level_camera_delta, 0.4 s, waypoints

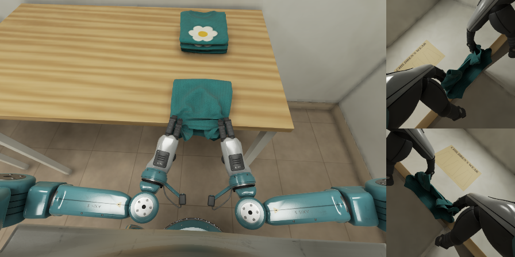R 94 482 256, -3 57 82, -16 -81 56, 75, tips 15 4 125, 21 95 125, 4 93 125. L -54 481 264, 12 56 82, -21 82 -53, 73, tips 15 -4 125, 21 -92 126, 4 -92 126. Base. Camera 1266, 0 86 51, 100 0 0

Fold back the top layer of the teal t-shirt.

R500507508526500498499t500500500i500497501m500499500 L500507509526500499501t500500500i500501499m500502500
